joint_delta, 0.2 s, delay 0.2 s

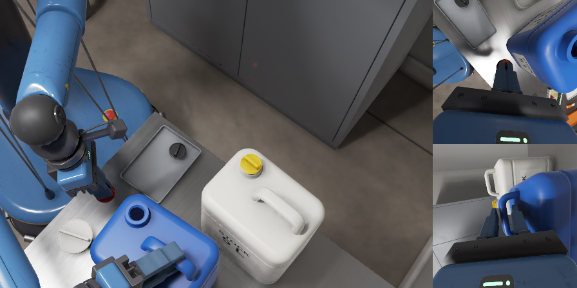R joints 14 44 39 71 -90 166, 696 -153 242, 19 93 -32, 6 -34 -94, 30. L joints -46 28 78 -16 -98 -84, 505 -137 163, 30 9 -95, 78 -60 18, 4. Torso joints 758. Camera 867 -272 1135, -26 32 -91, 73 68 3

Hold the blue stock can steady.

R500507486500503493485 L516623468500373544496
